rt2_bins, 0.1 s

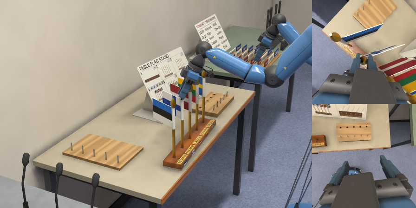R 464 -335 1094, 42 -13 -90, 2 -99 15, 94. L 679 285 1066, 36 21 -91, 47 -88 -2, 23. Base. Camera 23 2106 1865, 36 -84 -40, -92 -39 -1

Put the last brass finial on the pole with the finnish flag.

0 128 128 128 128 128 128 0 128 128 128 127 130 104 254 128 128 128
